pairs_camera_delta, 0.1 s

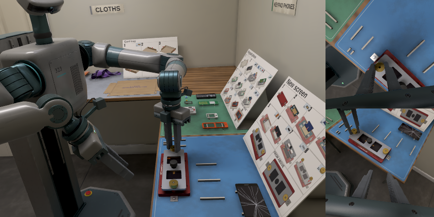R -105 172 707, 54 65 53, 41 35 -84, 42. L 40 144 943, 6 91 42, 76 23 -61, 26. Camera 576, -7 -91 -42

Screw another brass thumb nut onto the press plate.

R: position x=+0 y=+0 z=+0 | L: position x=+1 y=+3 z=+1 rotation rx=+2.1 ry=+31.2 rz=+13.9 grip=-9
